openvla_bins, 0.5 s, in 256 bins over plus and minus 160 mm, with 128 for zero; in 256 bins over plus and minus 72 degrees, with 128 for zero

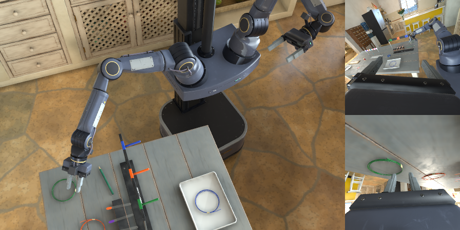R -419 307 1739, -22 94 28, 94 27 -18, 34. L 427 -246 1635, -82 57 -7, -41 -49 77, 110. Base. Camera 1668, -1 -54 -84

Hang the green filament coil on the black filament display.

127 137 131 128 128 128 79 128 128 128 128 128 128 255 128 128 128
